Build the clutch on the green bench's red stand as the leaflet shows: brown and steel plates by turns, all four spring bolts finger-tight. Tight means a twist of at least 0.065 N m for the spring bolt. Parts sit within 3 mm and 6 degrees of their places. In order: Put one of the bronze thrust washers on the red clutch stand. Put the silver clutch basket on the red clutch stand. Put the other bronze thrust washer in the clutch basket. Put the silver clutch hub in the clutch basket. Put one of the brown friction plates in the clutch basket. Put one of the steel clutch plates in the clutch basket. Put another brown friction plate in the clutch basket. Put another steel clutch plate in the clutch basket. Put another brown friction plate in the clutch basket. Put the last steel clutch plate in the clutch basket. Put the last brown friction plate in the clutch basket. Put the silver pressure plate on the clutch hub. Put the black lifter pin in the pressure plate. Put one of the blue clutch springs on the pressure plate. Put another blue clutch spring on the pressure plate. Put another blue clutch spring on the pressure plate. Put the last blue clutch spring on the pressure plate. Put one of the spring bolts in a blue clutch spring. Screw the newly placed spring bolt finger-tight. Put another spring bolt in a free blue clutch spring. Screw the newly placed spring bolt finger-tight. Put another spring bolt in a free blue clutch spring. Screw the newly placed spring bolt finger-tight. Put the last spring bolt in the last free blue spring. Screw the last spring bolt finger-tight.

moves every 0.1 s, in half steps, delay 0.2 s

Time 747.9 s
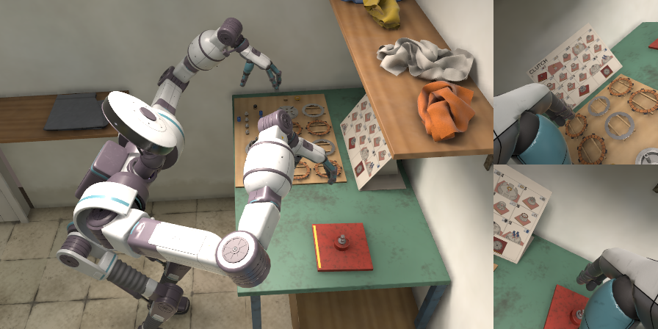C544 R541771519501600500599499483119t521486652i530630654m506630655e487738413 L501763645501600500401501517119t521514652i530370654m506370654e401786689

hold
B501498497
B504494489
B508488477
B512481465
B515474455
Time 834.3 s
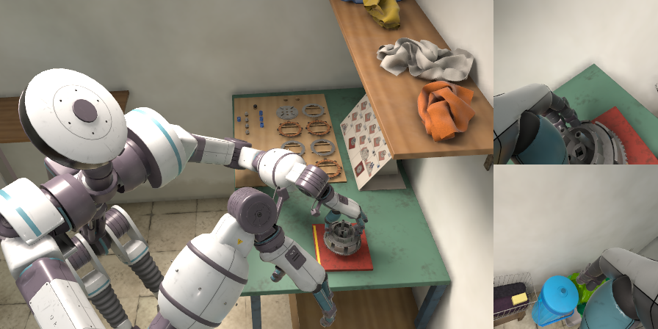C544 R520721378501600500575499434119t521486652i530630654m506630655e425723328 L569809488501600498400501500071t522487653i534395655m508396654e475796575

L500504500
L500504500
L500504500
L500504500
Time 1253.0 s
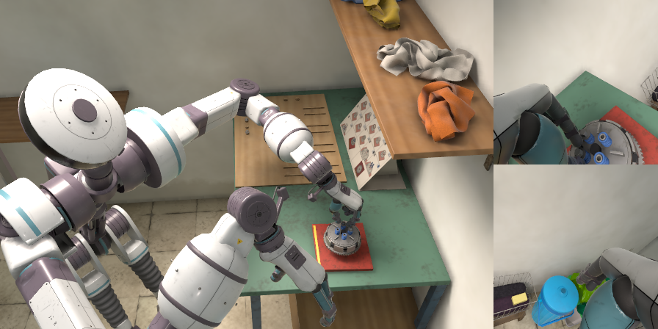C544 R520721378501600500575499434119t521486652i530630654m506630655e425723328 L570804494500600499402501519006t519461653i526425655m509445594e484747600

Li497498500
Lt502497500i498502500
Lt501495500i500504500m500500499
Li501505500
Lt501498500i501506500
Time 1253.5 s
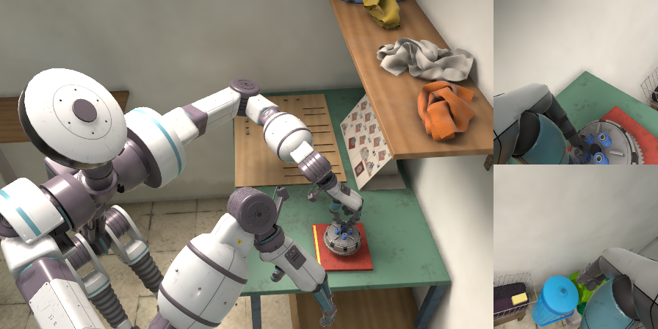C544 R520721378501600500575499434119t521486652i530630654m506630655e425723328 L570804494500600499402501519003t521459653i524425655m509446593e484747600

Lt500501500
Lt501493498i501506498
Lm500500498
Lt501491498i501506497m500500497
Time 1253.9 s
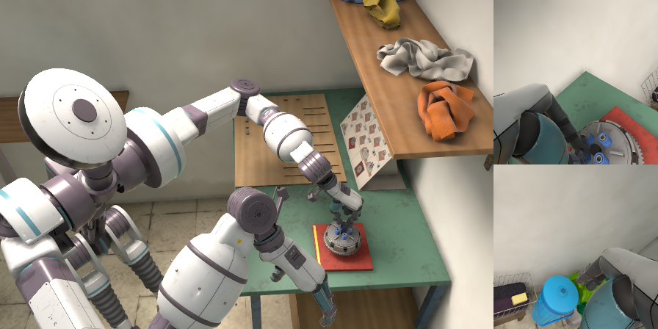C544 R520721378501600500575499434119t521486652i530630654m506630655e425723328 L570804494501600499402501519001t521458653i524429656m509446593e484747600

Lt501491498i501507498m500500497
Lt501490498i501508498m500500497
Li501509497m500500497
Lt501489497i502510497
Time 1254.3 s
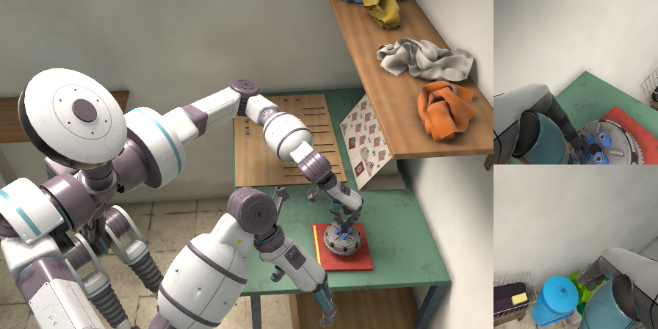C544 R520721378501600500575499434119t521486652i530630654m506630655e425723328 L570804494501600499402501519000t522456653i525429655m509445590e484747600

Lt501488496i502511496m500500498
hold
Lt501487496i501513496
Lt501486496m500500499
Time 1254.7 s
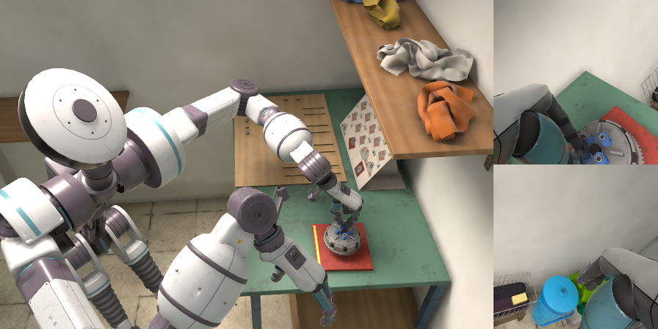C544 R520721378501600500575499434119t521486652i530630654m506630655e425723328 L570804494501600499402501519000t521455653i524430655m509445587e484747600

Lt501485495i502515495
hold
Lt502483495i503516494m500500498
Lt502482494i503517493
hold
Lt502480493i503519493m500500499
hold
Lt503479492i504520492m500500499
Lt503478492i504521491m500500499
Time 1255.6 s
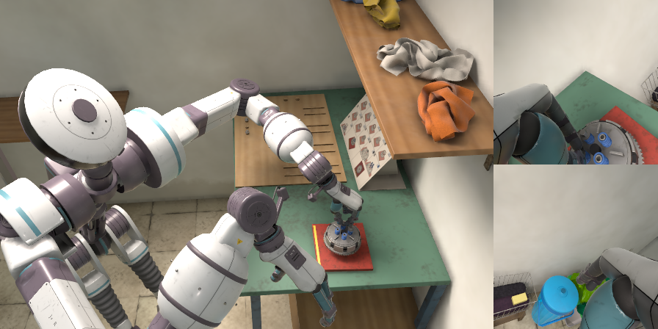C544 R520721378501600500575499434119t521486652i530630654m506630655e425723328 L570804494501600499402501519000t521455653i524430655m509445584e484747600

hold
Lt503476491i503523490m500500498
hold
Lt503475490i504524489
Lt503474490i504525489
Lt504473489i505526488m500499499
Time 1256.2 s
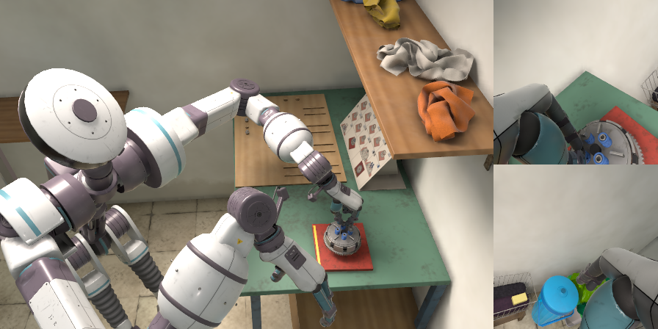C544 R520721378501600500575499434119t521486652i530630654m506630655e425723328 L570804494501600499402501519000t521455653i525431655m509445582e484747600

hold
Lt505472488i502527487m500499499
hold
Lt506470488i505529487m500500499
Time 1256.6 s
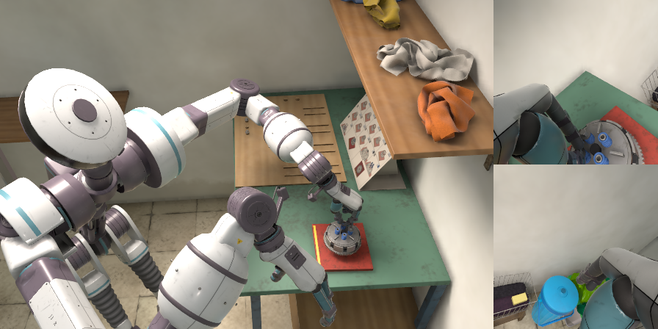C544 R520721378501600500575499434119t521486652i530630654m506630655e425723328 L570804494501600499402501519000t520454653i526431655m509444581e484747600

L499500502501502503500
L499500502501504503500
L500500500500506500500
L500502500500508500500
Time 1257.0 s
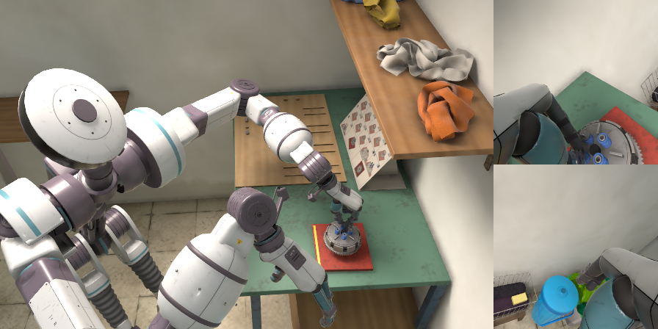C544 R520721378501600500575499434119t521486652i530630654m506630655e425723328 L570804494500600499402501519000t519454653i525431655m509444580e484747600

L500500500500500500500
hold
hold
hold
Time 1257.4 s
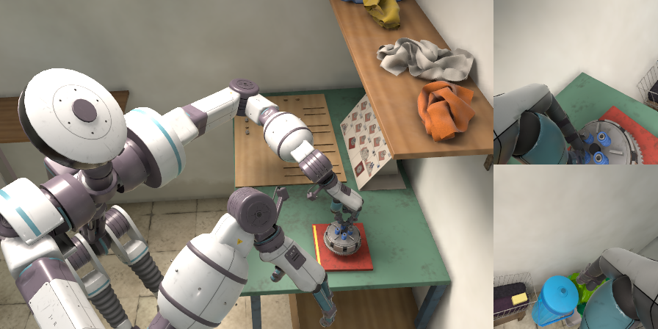C544 R520721378501600500575499434119t521486652i530630654m506630655e425723328 L570804494500600499403501522000t519454653i525431655m509444580e484747600

hold
Lt504476491i503522490m500500499
Lt502492498i501508498
Lt501500500i501500500m500500501
Lt501500500i501499500m500500501
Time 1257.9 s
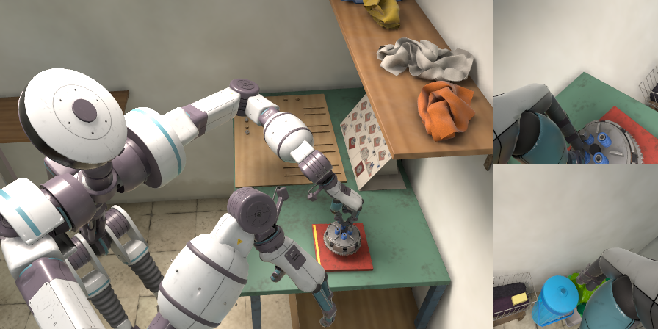C544 R520721378501600500575499434119t521486652i530630654m506630655e425723328 L570804494500600499402501521000t519455653i525432655m509444579e484747600

Lt501500500
Lt500500499i500499500
Lt500503499i499498499
Lt501506499i499492499m500501504
Lt502510500i498487499m500501507
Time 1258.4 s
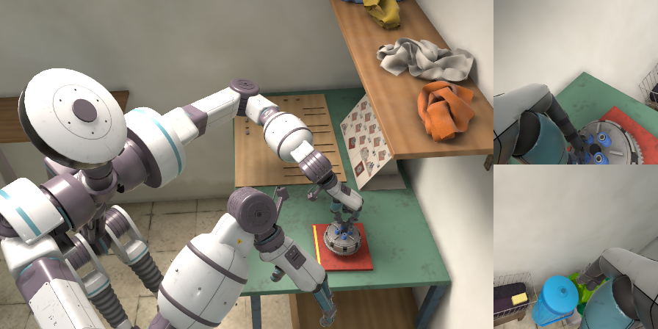C544 R520721378501600500575499434119t521486652i530630654m506630655e425723328 L570804494500600499402500521000t519457653i526429655m509444580e484747600

Li498489500m500501504
Lt501504501i498494501m500502505
Li499499501m500502505
hold
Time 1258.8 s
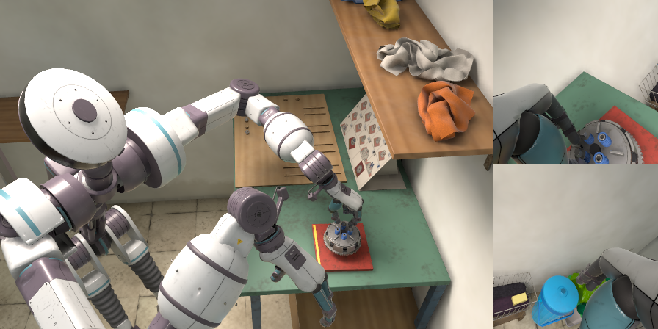C544 R520721378501600500575499434119t521486652i530630654m506630655e425723328 L570804494500600499402500521013t520466653i524418654m509445585e484747600

Lt501500500m500500503
Lm500499502
Lm500499502
Lm500499502
hold
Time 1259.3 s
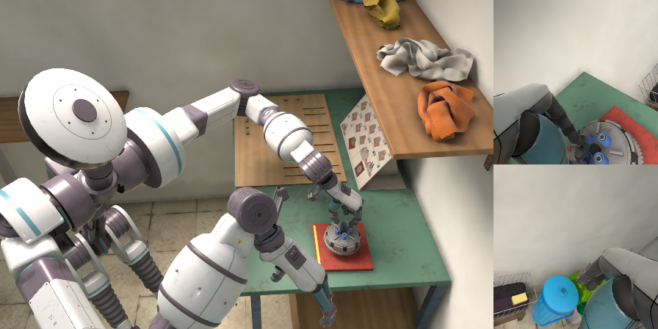C544 R520721378501600500575499434119t521486652i530630654m506630655e425723328 L570804494500600499402500521014t521467653i523417655m509447592e484747600

Lm500499501
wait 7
L500500500500498500500
hold
L500500500500498500500
L500500500500498500500
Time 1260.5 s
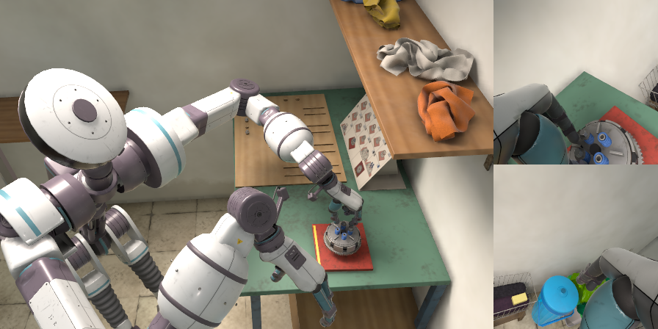C544 R520721378501600500575499434119t521486652i530630654m506630655e425723328 L570804494500600499402500521015t521467653i523417655m509446593e484747600

L500500500500498500500
L500500500500498500500
L500500500500498500500
L500500500500498500500
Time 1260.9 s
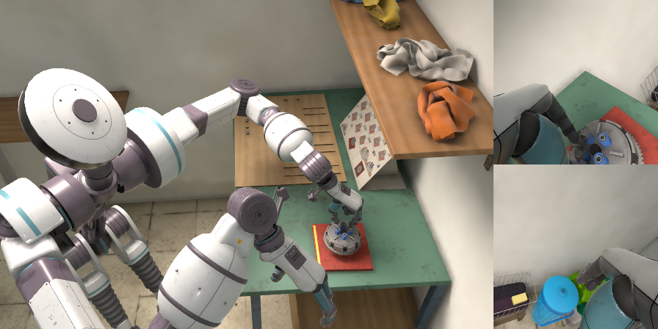C544 R520721378501600500575499434119t521486652i530630654m506630655e425723328 L570804494500600499402500519015t521467653i523417655m509446593e484747600

L500500500500498500500
L500500500500498500500
L500500500500498500500
L500500500500498500500
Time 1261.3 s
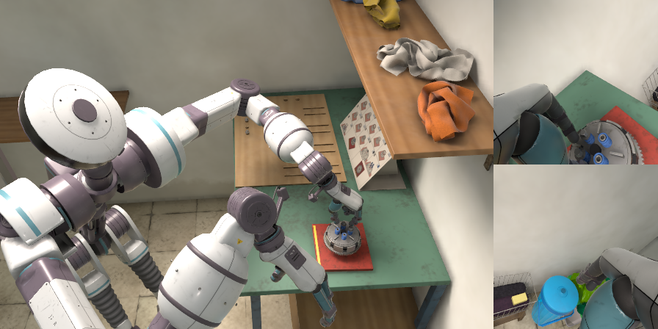C544 R520721378501600500575499434119t521486652i530630654m506630655e425723328 L570804494500600499402500518015t521467653i523417655m509446593e485747600

hold
hold
L500500500500484500500t500497500i501505500
L499500502500470500500t500495500i501506500
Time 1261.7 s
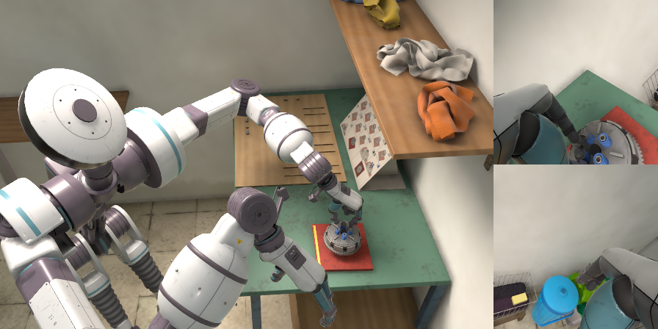C544 R520721378501600500575499434119t521486652i530630654m506630655e425723328 L570804494500600499401500517015t521467653i523417655m509446593e485747599

L498500499500462500500
L500500500502462501500i500504499e539464482
L500500500502462501500t501493498i501508498m500500497
L500500500502464501500t500499500i500499500m499500500
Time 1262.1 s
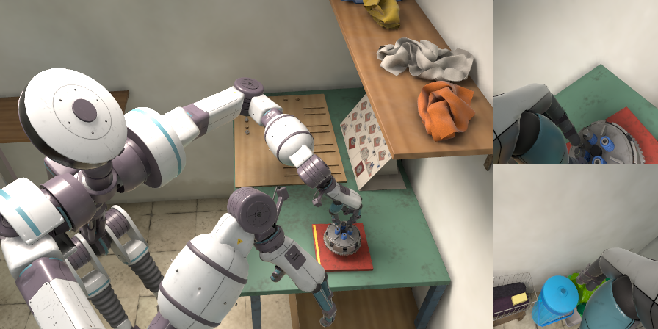C544 R520721378501600500575499434119t521486652i530630654m506630655e425723328 L570804494500600498400500497008t522462653i524422655m509446593e488745598

L498502499500464500500m500500501
L500500500500464500500
L500498500502462501500
L499498502502462501500
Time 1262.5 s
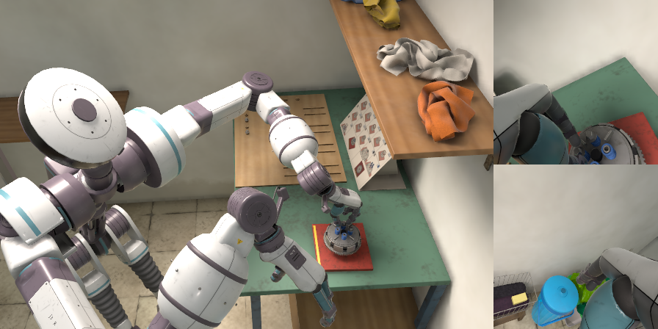C544 R520721378501600500575499434119t521486652i530630654m506630655e425723328 L570804494500600498404499471006t522461653i524423655m508446593e496736594

L500498500503462499500e559380448
L500500500502466501500
L501500498502478501500t501501500
hold
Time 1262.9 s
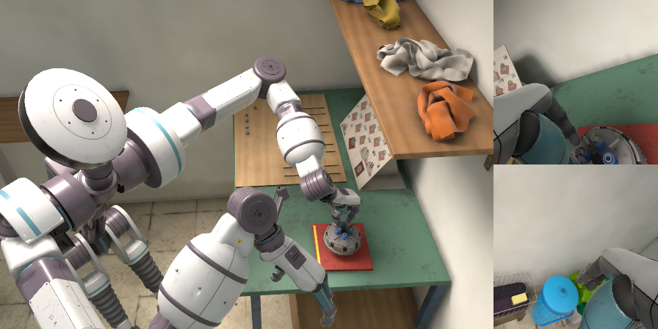C544 R520721378501600500575499434119t521486652i530630654m506630655e425723328 L570804495501600499416500446006t521460653i524422655m509446593e507717586

hold
L497500501t501500501i500502500
Lt500497500i500505500
hold
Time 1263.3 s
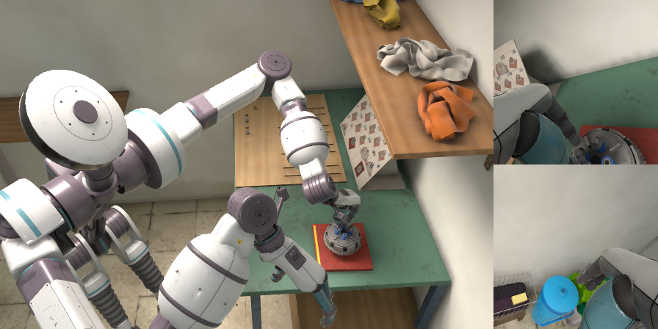C544 R520721378501600500575499434119t521486652i530630654m506630655e425724328 L570804494500600499419500441006t522460653i524422655m509446593e512708580

Lt499496500i500505500
Lt500496500i501505500
Li500501500
Lt501495499i501506498m500500499
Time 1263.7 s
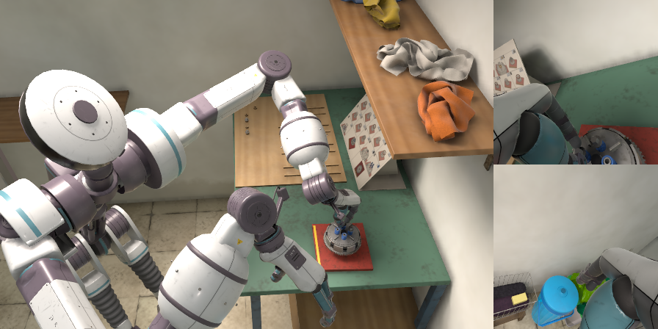C544 R520721378501600500575499434119t521486652i530630654m506630655e425724328 L570804494500600499419500441000t521457653i524427655m509446593e512709580

Lt501495498i501506498m500500497
Lt500494498i501508498
Lt500493498i501508498m500500497
Lt500492498i501509498m500500497
Lt501491497i502509497
Lt501490497i502510497m500500498
Lt501489497i502511496m500500498
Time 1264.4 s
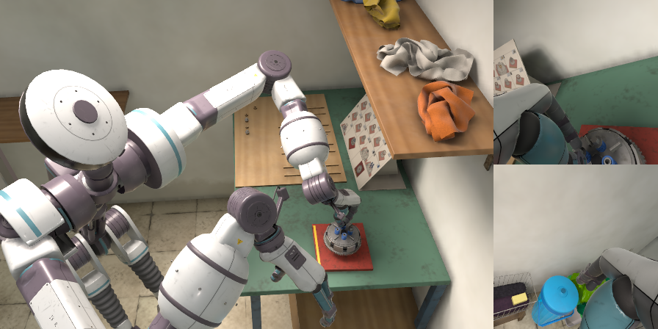C544 R520721378501600500575499434119t521486652i530630654m506630655e425724328 L570804494500600499419500441000t521456653i524430655m509445589e512708580

Lt501488497i502512496
Lt501487496i502513495m500500498
hold
Lt501485495i502515495
hold
Lt502484494i503516494m500500499
Lt502483494i503517493
Lt502482494i503518493m500500498
hold
Lt502480493i504520493
hold
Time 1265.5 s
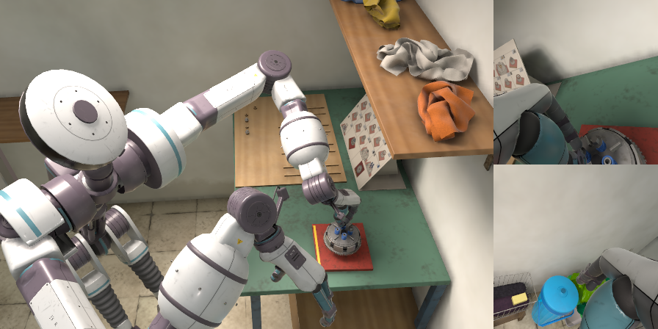C544 R520721378501600500575499434119t521486652i530630654m506630655e425724328 L570804494500600499419500441000t522455653i524430655m509445584e512708580

Lt502478492i503522491m500500499
hold
Lt502477491i504523490m500499498
Lt503476491i505524490
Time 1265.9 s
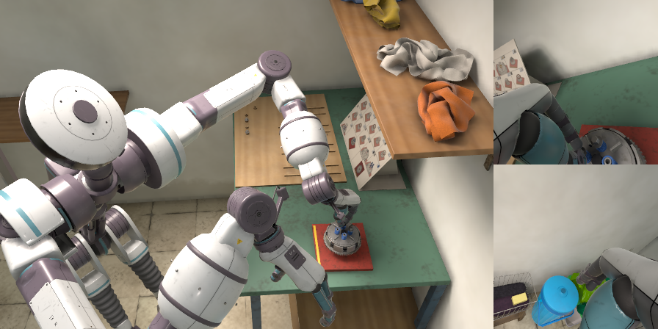C544 R520721378501600500575499434119t521486652i530630654m506630655e425724328 L570804494500600499419500441000t522455653i524431655m509445583e512708580

Lt503475490
Lt503474490i505525489m500500499
L500500500500502500500t503473489i505526488
L500500500500510500500
L500502500499520502500t503471488i505528487m500500499
L500500500499526502500e465574540
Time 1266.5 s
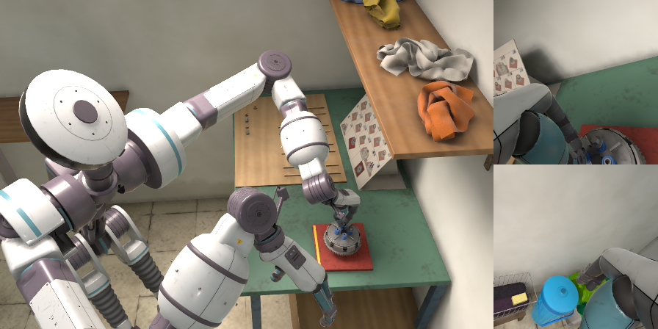C544 R520721378501600500575499434119t521486652i530630654m506630655e425724328 L570804494500600499419500441000t522455653i524431655m509445581e512709580

L502500501500526500500t504470487i505530486m500500499e461584540
L501502498498526499500e458584537
L501502498498526499500
hold
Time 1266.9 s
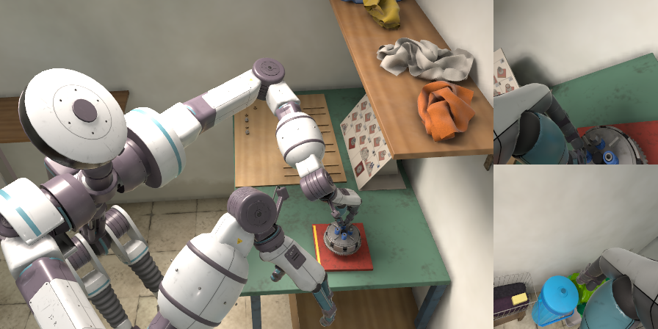C544 R520721378501600500575499434119t521486652i530630654m506630655e425723328 L570804494500600499411499454000t522455653i526431655m509445580e506721587

L500500500500506500500
L500502500500502500500
hold
hold
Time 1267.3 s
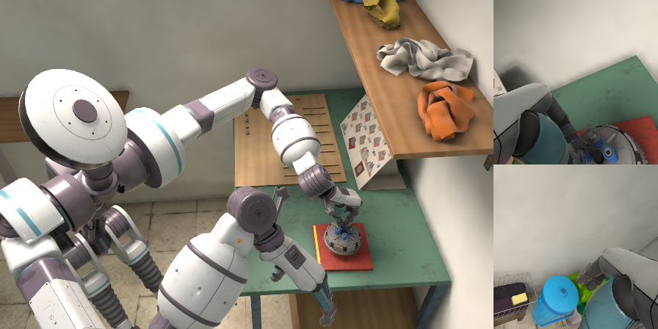C544 R520721378501600500575499434119t521486652i530630654m506630655e425723328 L570804494500600499406500465000t522454653i525431655m509445580e500731591

L500502500500512500500
L501502498499526502500
L501502498499532502500
L502502501500532500500
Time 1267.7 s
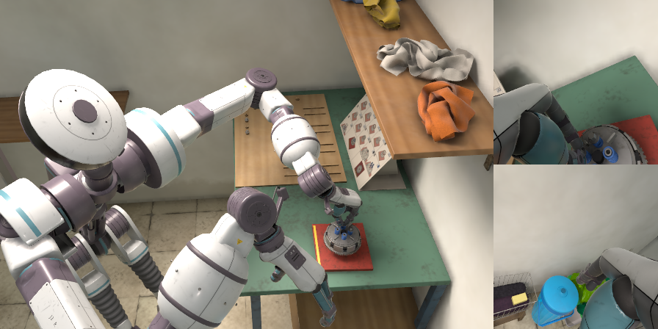C544 R520721378501600500575499434119t521486652i530630654m506630655e425723328 L570804494500600499405500468000t522454653i525431655m509445580e499733592

L502502501500532500500
L501502498498532499500
L501502498498532499500
L501502498498532499500
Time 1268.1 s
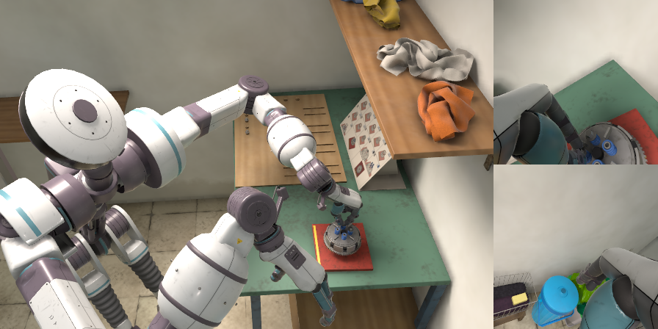C544 R520721378501600500575499434119t521486652i530630654m506630655e425724328 L570804494500600500401500489000t522454653i525431655m509445580e492742596

L501502498499534502500
L501502498499532502500
L501500498500490500500
hold
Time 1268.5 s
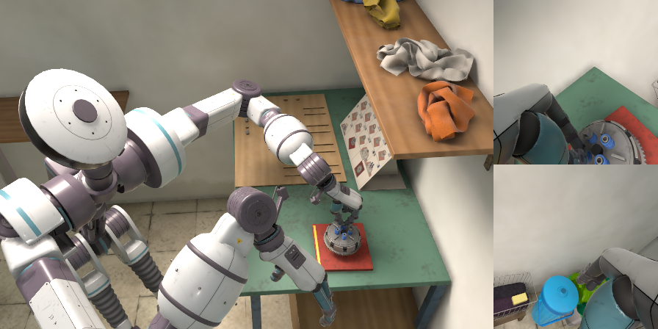C544 R520721378501600500575499434119t521486652i530630654m506630655e425724328 L570804494500600499401500512000t524455653i525430655m509445580e486748599

hold
hold
hold
L501502498500510500500
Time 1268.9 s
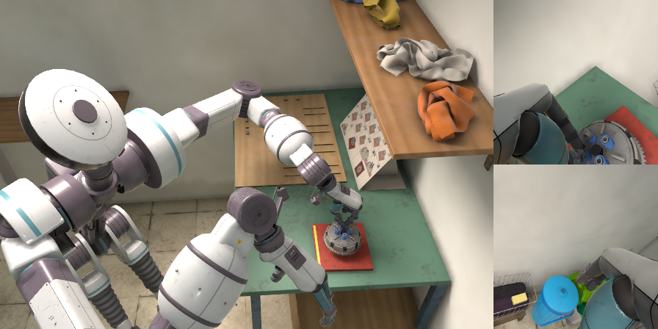C544 R520721378501600500575499434119t521486652i530630654m506630655e425724328 L570804494500600499400500507000t523454653i525431655m509445580e486748598

L501504498497518501500
L501504498497516501500
hold
hold
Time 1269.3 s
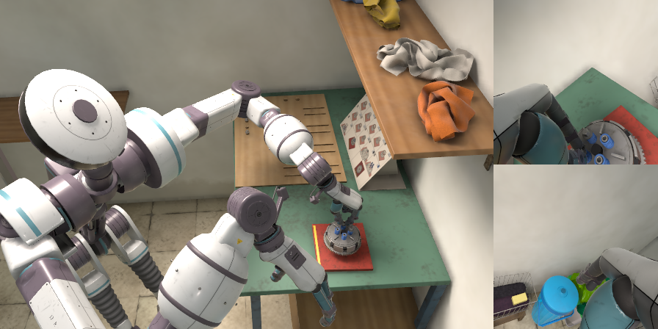C544 R520721378501600500575499434119t521486652i530630654m506630655e425723328 L570804494500600499401500513000t523454653i525431655m509445580e485749599

hold
L501502498500510500500
L501504498500518500500
L501504498500516500500
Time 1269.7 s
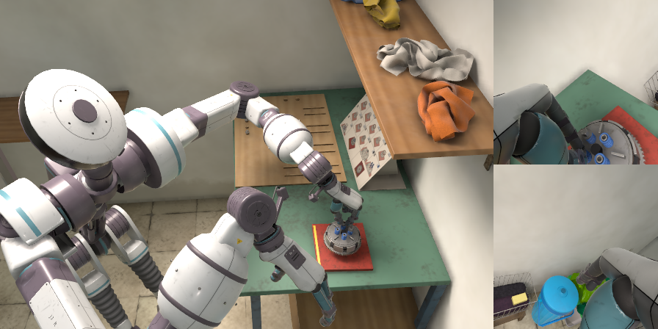C544 R520721378501600500575499434119t521486652i530630654m506630655e425724328 L570804494500600498401500516000t523455653i525431655m509445580e484749599

hold
hold
L501502498499510502500
L501502498499518502500
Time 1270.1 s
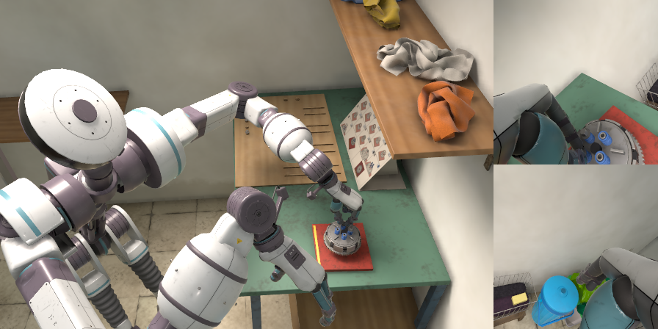C544 R520721378501600500575499434119t521486652i530630654m506630655e425724328 L570804494501600499403501525000t523454653i525431655m509445580e482750600

L501504498500514500500e498492504
L501504498500506500500
hold
hold
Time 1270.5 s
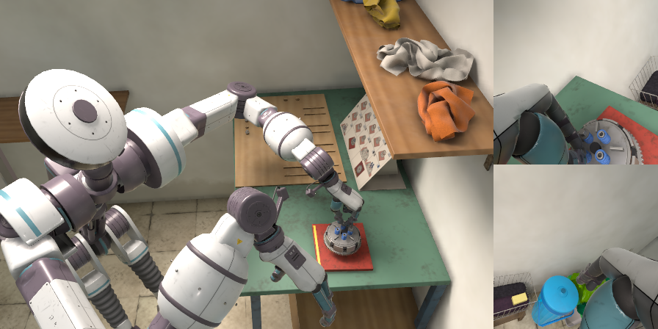C544 R520721378501600500575499434119t521486652i530630654m506630655e425724328 L570804494500600498405501532000t523454653i525431655m509445580e481750601

L501504498500510500500
L501504498500518500500
L501502498500516500500
hold
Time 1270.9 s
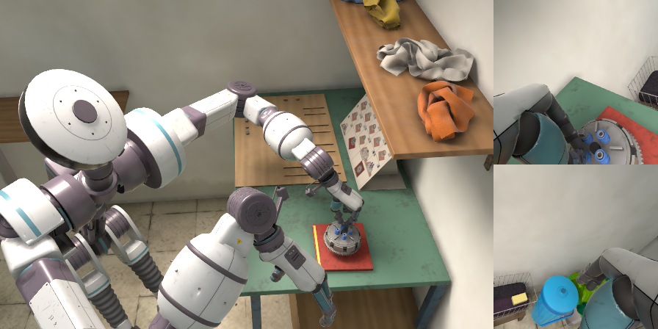C544 R520721378501600500575499434119t521486652i530630654m506630655e425724328 L570804494501600498406501535000t522454653i525431655m509445580e481750601

hold
hold
L500500500
hold
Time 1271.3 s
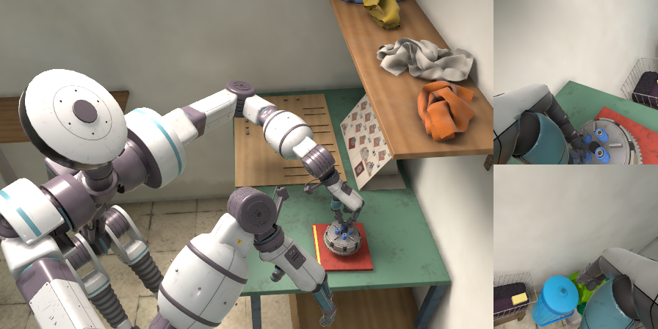C544 R520721378501600500575499434119t521486652i530630654m506630655e425724328 L570804494501600498409501541000t522454653i525431655m509445580e480750601

hold
hold
L500500500
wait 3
Lt502472489i505529487m500500499
Lt501486496i502514495
Lt501500500i501500500m500500501
Lt501500500i501499500m500500501
Lt500500499i500499500
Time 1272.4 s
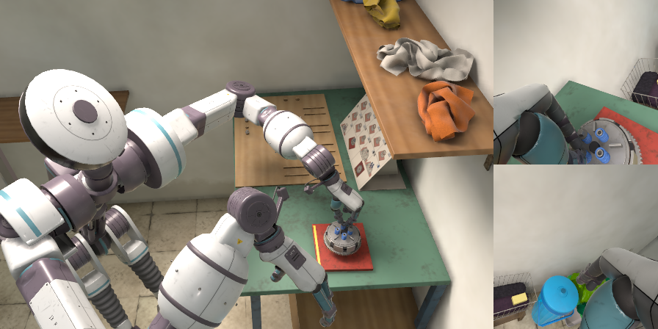C544 R520721378501600500575499434119t521486652i530630654m506630655e425724328 L570804494501600498409501541000t522455653i525430655m509445579e480750601

Lt500500499
Lt500501499i500499499
Lt500503500i500496500
Lt500504500i500496500
Lt500503500
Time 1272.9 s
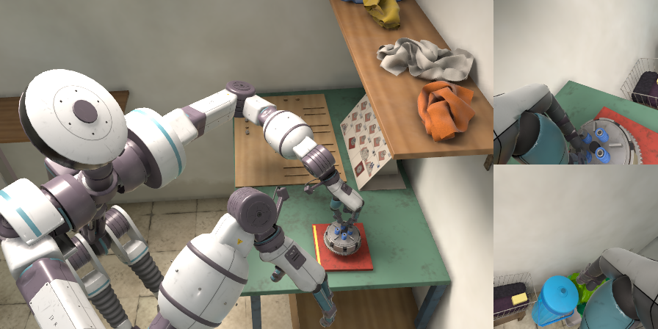C544 R520721378501600500575499434119t521486652i530630654m506630655e425724328 L570804494501600498409501541001t522458653i525428655m509445580e480750601

Lt499500500i499498500m500501504
Lt500500501i499497500m500501507
L501500498t499500501m500500507
L501496498t499502500i499498500m500500507
